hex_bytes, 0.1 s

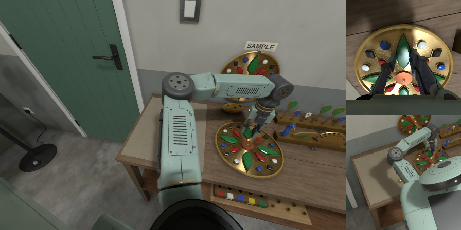R 368 497 399, 0 100 0, 92 0 -39, 34. Base. Camera 1307, 0 70 72, 100 0 0

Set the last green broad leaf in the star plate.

800800800800800800967800800800
